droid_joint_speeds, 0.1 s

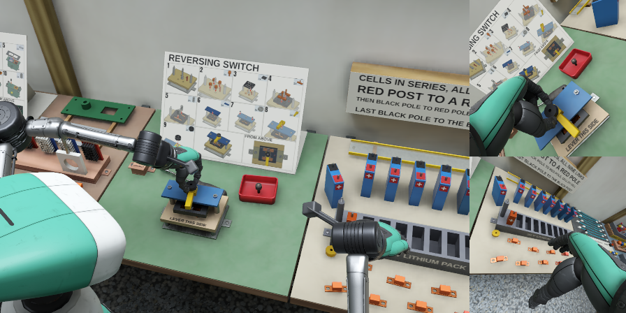R joints 74 65 -39 109 -113 90 -147, 534 -308 1069, 0 0 -100, 100 0 0, 96, tips 15 -12 123, 21 106 124, 4 106 125, -13 107 122, -28 104 102. L joints 121 57 -107 122 66 -76 80, 503 178 981, -1 -2 -100, -98 -20 1, 11, tips 13 -28 124, 17 -63 125, 7 -44 63, -10 -43 56, -22 -41 51. Torso joints 221. Base. Camera -41 -550 1926, 50 52 -69, 68 -73 -5

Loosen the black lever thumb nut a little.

[0.02, -0.02, -0.01, -0.02, -0.01, 0.01, 0.00, 0.00, 0.000, 0.000, 0.000, 0.000, 0.000, 0.000, 0.000, 0.000, 0.000, 0.000, 0.000, 0.000, 0.000, 0.000, 0.000, -0.16, -0.70, 0.16, -0.51, 0.33, -1.19, 1.72, 1.00, 0.015, -0.005, 0.012, 0.000, 0.000, 0.000, 0.000, -0.009, 0.001, 0.000, 0.000, 0.000, 0.000, 0.000, 0.000, -0.002, 0.000, 0.000, 0.00]
